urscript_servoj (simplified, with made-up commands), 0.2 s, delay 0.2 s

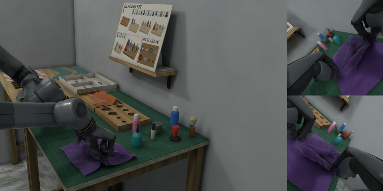R joints -44 72 7 133 37 -38 34, 395 -388 43, 0 0 -100, 100 10 0, 0, tips 15 41 124, 23 47 123, 6 50 124, -14 43 56. L joints 48 -1 -82 94 9 -94 89, 393 -217 43, 0 1 -100, -99 16 0, 0, tips 16 -43 124, 24 -57 124, 6 -55 126, -14 -43 56. Torso joints 651. Base. Camera 49 -1109 531, 55 77 -32, 82 -57 5
right: servoj([-0.7612, 1.2593, 0.1170, 2.3174, 0.6526, -0.6716, 0.5955])
right: rq_move(255)
right: set_thumb([0.015, 0.041, 0.124])
right: set_index([0.023, 0.047, 0.123])
right: set_middle([0.006, 0.050, 0.124])
right: set_ring([-0.014, 0.043, 0.056])
left: servoj([0.8432, -0.0100, -1.4321, 1.6458, 0.1602, -1.6447, 1.5495])
left: rq_move(255)
left: set_thumb([0.016, -0.043, 0.124])
left: set_index([0.024, -0.057, 0.124])
left: set_middle([0.006, -0.055, 0.126])
left: set_ring([-0.014, -0.043, 0.056])
set_torso([0.651])
set_base([0.000, 0.000, 0.0000])

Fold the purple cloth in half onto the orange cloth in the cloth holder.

right: servoj([-0.7708, 1.2656, 0.1362, 2.3253, 0.6666, -0.6768, 0.5939])
right: set_thumb([0.023, 0.081, 0.101])
right: set_index([0.022, 0.029, 0.114])
right: set_middle([0.006, 0.032, 0.113])
right: set_ring([-0.013, 0.042, 0.056])
left: servoj([0.8464, -0.0048, -1.4266, 1.6545, 0.1641, -1.6442, 1.5390])
left: set_thumb([0.023, -0.084, 0.100])
left: set_index([0.023, -0.039, 0.116])
left: set_middle([0.006, -0.033, 0.112])
left: set_ring([-0.013, -0.043, 0.056])
